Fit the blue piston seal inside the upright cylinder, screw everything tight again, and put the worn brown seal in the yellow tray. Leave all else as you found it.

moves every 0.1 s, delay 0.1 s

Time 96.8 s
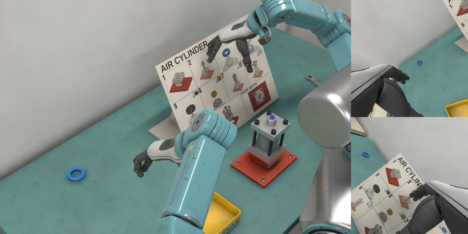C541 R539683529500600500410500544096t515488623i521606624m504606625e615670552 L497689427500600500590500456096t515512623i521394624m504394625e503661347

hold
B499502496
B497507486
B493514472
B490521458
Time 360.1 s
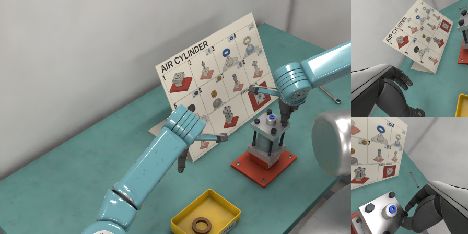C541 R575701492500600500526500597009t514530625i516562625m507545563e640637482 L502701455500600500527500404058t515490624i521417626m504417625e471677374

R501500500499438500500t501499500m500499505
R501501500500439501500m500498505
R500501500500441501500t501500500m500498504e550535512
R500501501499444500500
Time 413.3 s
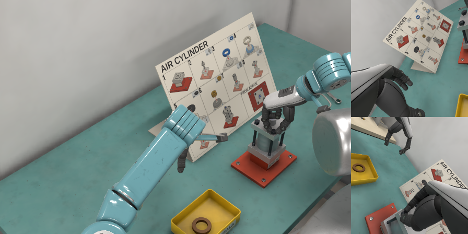C541 R565701482501600499409501542001t516536624i516558625m507545563e658651492 L502701455500600500527500404058t515490624i521417626m504417625e471677374

R500500501501560500500e452465476
R500500501501561500500
R501500500500562500500
R501500500500562500500
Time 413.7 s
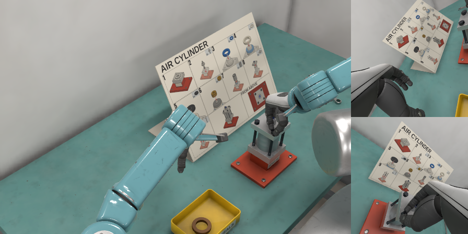C541 R565701482500600499472501596001t516535624i516557625m507545563e640637483 L502701455500600500527500404058t515490624i521417626m504417625e471677374

R500500500501562500500
R500501500501556499500
R500501500501546499500
R500500500500532500500t501507498i501493498e481503492
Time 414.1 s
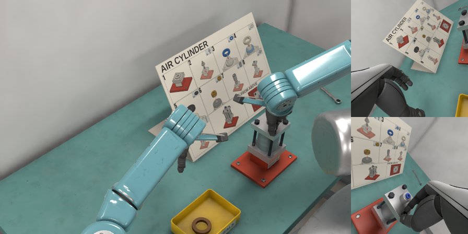C541 R565701482500600500562500578001t516535624i516557625m507545563e617637474 L502701455500600500527500404058t515490624i521417626m504417625e471677374

R500499500500519500500t500501500i500499500
R500497500500500500500t500499500i500501500
R500494500500474500500t501498500i500501500
R500490501500456501500t501498500i500502500
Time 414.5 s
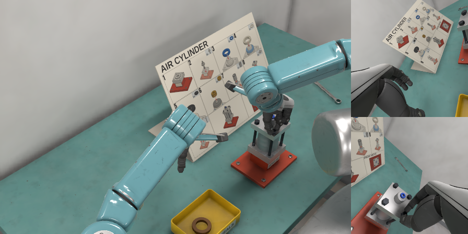C541 R565701482500600500577500564003t515534624i516559626m507545563e615637473 L502701455500600500527500404058t515490624i521417626m504417625e471677374

R501487502500449501500t500496500i499505500m500500502
R500486506500448500500e543497514
R500486513500448500500m500499507e548504518
R500488519500449500500i500502500m500499504e551513522
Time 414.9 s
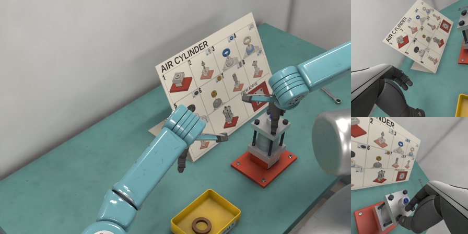C541 R565695484500600499510501600009t516530624i515563625m507545565e635635480 L502701455500600500527500404058t515490624i521417626m504417625e471677374

R501493521500449500500m500499507e551523525
R501498522500449500500m500500505e548531525
R500500522500449501500m499500505e543535522
R500501522500449501500e534537519
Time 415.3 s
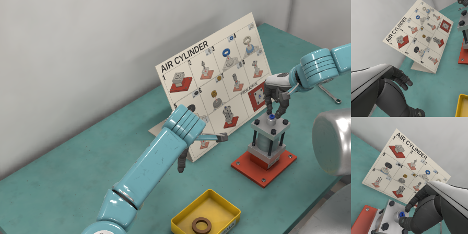C541 R565693492501600500440501580009t516530624i515564625m507543572e654646490 L502701455500600500527500404058t515490624i521417626m504417625e471677374

R500501521500450500500e522535516
R501503518500450500500e511533514
R500508512500450500500
R500513506500449500500
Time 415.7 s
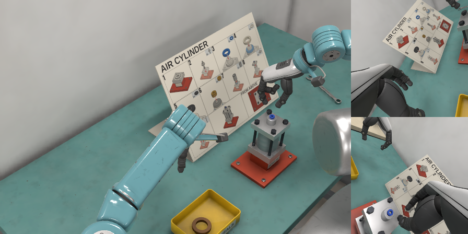C541 R565694500501600500402501520009t515530624i515564625m506543574e659661496 L502701455500600500527500404058t515490624i521417626m504417625e471677374

R500514502500448500500
R500513500500448500500e473521509
R500511499500448500500e465515506
R499508499500448500500t500503501i500496500e456511503
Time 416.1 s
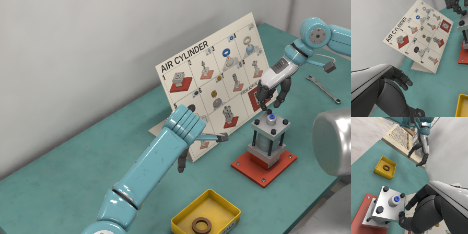C541 R565699501501600500414500448009t515530624i515564625m506543574e648670500 L502701455500600500527500404058t515490624i521417626m504417625e471677374

R499507500500448500500i500495500e450508499
R499504500501456500500t499504500i500495500e455503496
R500501499501475500500t500501500i500498500e474500496
Rt500504498i501495498m500500499
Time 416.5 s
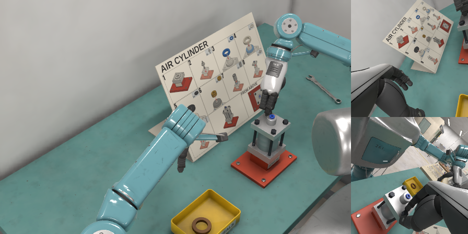C541 R565701501499600500464499407004t515533624i515560626m506544574e632672499 L502701455500600500527500404058t515490624i521417626m504417625e471677374

Rt501509497i502491497m500500497
Rt500507498i501493497
R501500501500502499500t500506498i501492497m500500497
R501500501501520500500m500500497
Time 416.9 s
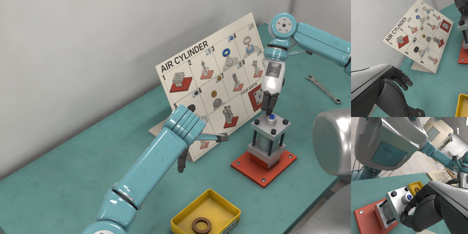C541 R565701501500600500466500406001t515535624i516559625m506544571e632672499 L502701455500600500527500404058t515490624i521417626m504417625e471677374

R501500501501544500500t501503499i501495498m500500497e546498505
R501500501500558500500t501505499i501494498m500500497
R501500501500562500500t501506498i501492497m500500497e555488496
R500500501500560501500t501507498i501490497m500500497
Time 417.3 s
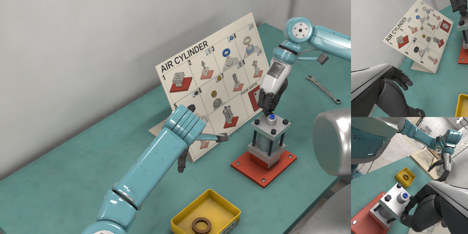C541 R565701501501600501425501434001t515536623i516560625m506544568e646671501 L502701455500600500527500404058t515490624i521417626m504417625e471677374

R500500501500556502500t502508497i502488496m500500497e534476488 Le500500500
R500499501500553502500t501510497i502487496m500500497
R501499500500552501500i502488496
R501500500500552501500m500501498e496470488
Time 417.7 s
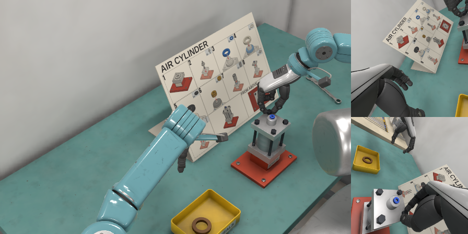C541 R565701501501600500400501510001t516536623i516559625m506544565e660662497 L502701455500600500527500404058t515490624i521417626m504417625e471677374

R500500500500554501500
R500500501501555500500
R500500501501558500500e458470486
R500500501500561500500
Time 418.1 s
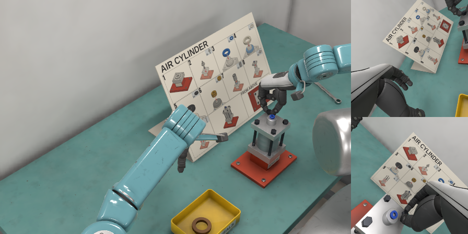C541 R565701501501600499443501582001t515535623i516558625m506545563e649647491 L502701455500600500527500404058t515490624i521417626m504417625e471677374

R500500501500562500500e446477481
R500500501501562500500
R500500500501562500500
R500500500500562500500t502513496i501491497e449500482
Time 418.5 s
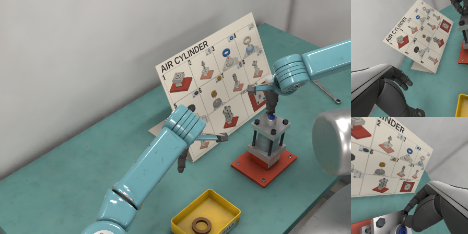C541 R565701501500600499529501596002t515534624i516557624m506545563e627641483 L502701455500600500527500404058t515490624i521417626m504417625e471677374

R501500501500562499500
R500499500501561499500
R500500500500552500500e469515493
R500500501500541500500t503510497i502492497e477508490
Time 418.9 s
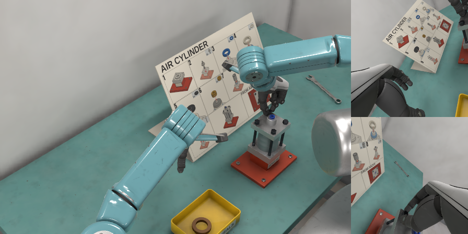C541 R565701501500600500588500547002t514535624i516558625m506545563e613644479 L502701455500600500527500404058t515490624i521417626m504417625e471677374

R500499501500527500500t501504499i500496499e484503491
R500499501500513500500t500499500i499500500
R501500501500486500500i499501500
R501500501500458500500t500498500i500501500
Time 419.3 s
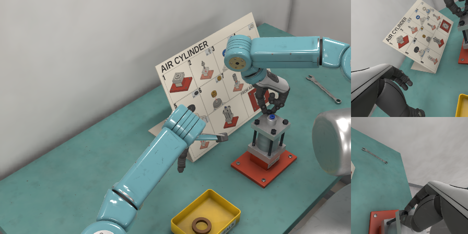C541 R565701501500600500600500508004t514533624i516559625m506545563e607645476 L502701455500600500527500404058t515490624i521417626m504417625e471677374

R500499500500442501500t501498500i500502500
R500500499500438501500i500502500
R500500499500438500500e547492516
R500500500500438500500
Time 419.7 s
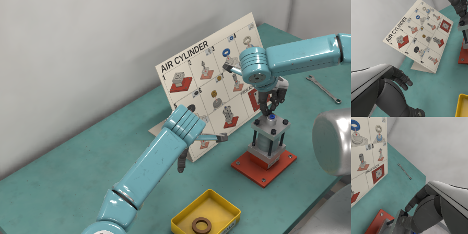C541 R565701501500600500562500579007t515531624i516561625m506545563e623638479 L502701455500600500527500404058t515490624i521417626m504417625e471677374

R500500500500439500500t500499500i500501500m500499503
R500500500500439500500i500502500m500498504
R501500499499438500500m500498504e558519519
R501501500499438500500t499498500m500499503
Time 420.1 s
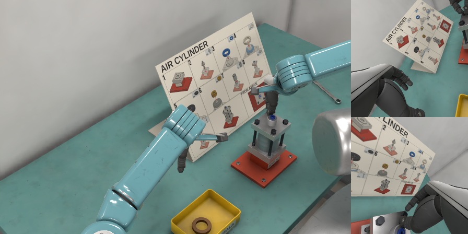C541 R565701501501600500477500597007t516531624i516562625m506543566e645643488 L502701455500600500527500404058t515490624i521417626m504417625e471677374

R501501500499442501500m500500502
R500501501499446500500m500501504e533531513
R500501501499448500500i499501500m500501504
R499500501499449501500m500500505e509538515
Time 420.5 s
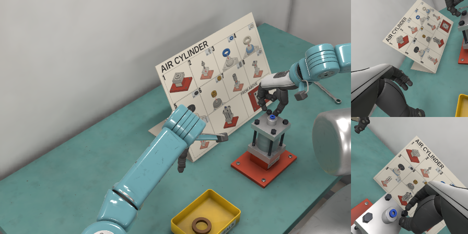C541 R565701501501600501413501549009t515530624i516563625m506543570e660656494 L502701455500600500527500404058t515490624i521417626m504417625e471677374

R500500501499449501500m500500502e496548519 Le500500500
R500501501499446500500m500500502e479551519
R500501501499443499500
R500502500500440499500m500500502
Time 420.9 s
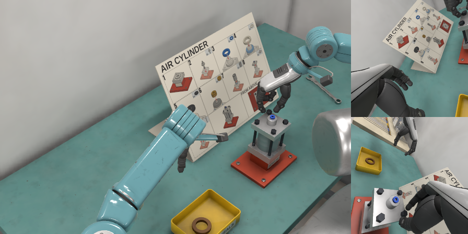C541 R565701501500600500403500475009t515530624i515565625m506543573e653674501 L502701455500600500527500404058t515490624i521417626m504417625e471677374

R500501499500439500500i500499500
R499501499499445500500t500503500i500496500
R499501499499455499500
R500501499500472499500i501495500
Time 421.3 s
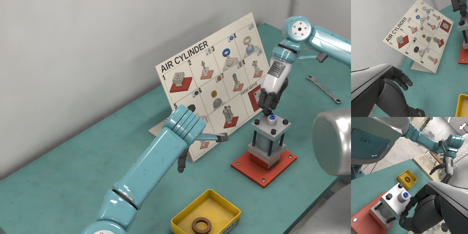C541 R565701501499600500445500417008t515530624i515564625m506543574e638677501 L502701455500600500527500404058t515490624i521417626m504417625e471677374

Rt500503501i500499500
Ri500501500
R500500500t500501500i500499500
Rt500502499i501494499m500500499
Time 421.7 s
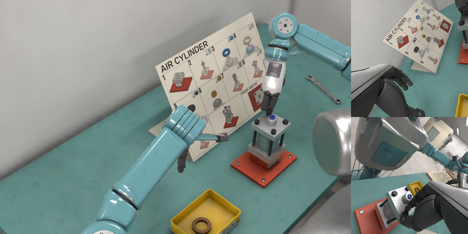C541 R565701501499600500467500406004t515534625i515562626m506543575e630677500 L502701455500600500527500404058t515490624i521417626m504417625e471677374

R500500500500511499500t501507497i502489497m500500497e513497501
R500500501501534499500t501512496i502485495
R501500501501554500500m500500497
R501500501500562501500t501512496i502486495m500500497e557496501
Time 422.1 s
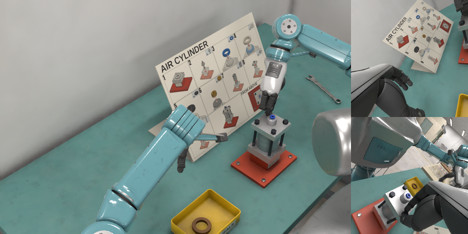C541 R565701501501600501448501415000t515536624i516559625m506543572e636676501 L502701455500600500527500404058t515490624i521417626m504417625e471677374

R501499501500561501500t501511496m500500497
R501499501500558501500m500500497
R500500501500555501500m500500497e527480492
R500500501500554501500
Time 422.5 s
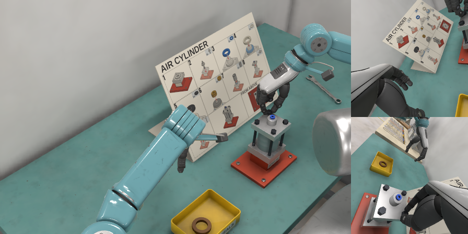C541 R565701501501600500400501494000t515536623i516559625m506544568e658670500 L502701455500600500527500404058t515490624i521417626m504417625e471677374

R501499501500555501500m500500497
R501499501500557501500
R500499501501558501500m500500497
R500499501501559500500e462473493
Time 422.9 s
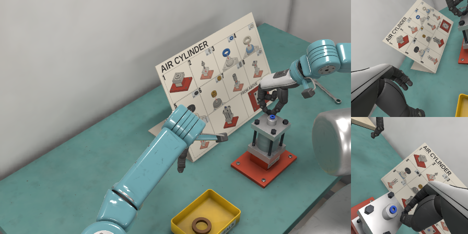C541 R565701501501600499426501567000t516536623i516558625m507544565e653661497 L502701455500600500527500404058t515490624i521417626m504417625e471677374

R500499500500561500500
R500500500500562500500m500501499e448474485
R500500500501562500500e447467475
R501500500501562499500e448461464
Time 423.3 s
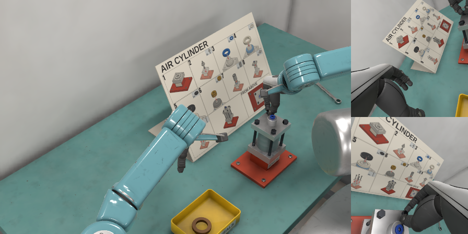C541 R565702501500600499493501600001t515535624i516557625m507544563e638653494 L502701455500600500527500404058t515490624i521417626m504417625e471677374

R501499500501562499500e450473465
R500499501501562500500
R500499501500561500500e459510486
R500499500500553500500e467509487
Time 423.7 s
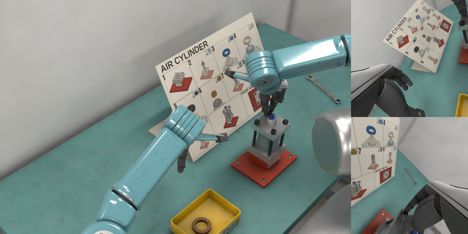C541 R565701501500600499581500558002t515534624i516557625m507545563e614645480 L502701455500600500527500404058t515490624i521417626m504417625e471677374

R500499500501542500500i502490496e475505487
R500499500501528500500t501506499i501495499e484502490
R500498501500515500500t500499500i499500500
R500499501500489500500i499501500
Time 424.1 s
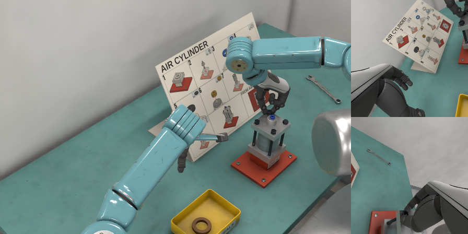C541 R565701501500600500599500510002t514534624i516558625m507545563e607646476 L502701455500600500527500404058t515490624i521417626m504417625e471677374

R501500500500460500500t501498500i500501500
R500500500500443500500t501498500i500502500
R500500500500438500500t500498500
R500500500500438500500t500498500e546492516
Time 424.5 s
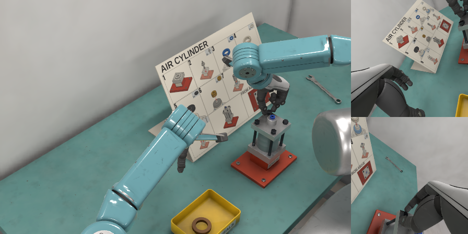C541 R565701501500600500579500561006t515531624i516560625m507545563e617639477 L502701455500600500527500404058t515490624i521417626m504417625e471677374

R500499500500438501500
R500500500499439501500i500502500m500500502
R500500499499439500500i499503500m500500504
R500500499500438500500m500500504e556518519
